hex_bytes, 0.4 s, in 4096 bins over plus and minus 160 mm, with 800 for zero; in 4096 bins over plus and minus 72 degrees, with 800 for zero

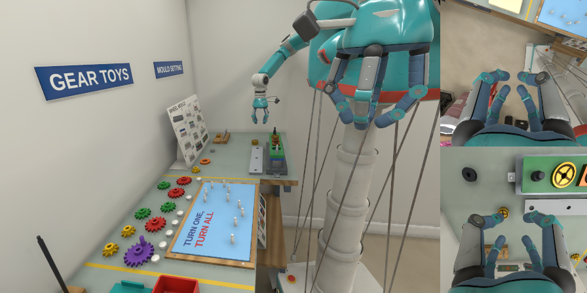R 200 323 1142, 0 100 0, -84 0 -55, 47, tips 0 -30 123, 30 0 123, 0 30 123, -30 0 123. L 179 78 265, -1 100 0, -76 0 65, 21, tips 0 18 123, 18 0 123, 0 -17 123, -17 0 123. Base. Camera 477, -3 37 93, 100 7 0

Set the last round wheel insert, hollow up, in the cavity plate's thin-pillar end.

6137ECB50800800800A17800800800800800800800800800800800800800800800800800800D41800800800800800800800800800800800800800800800
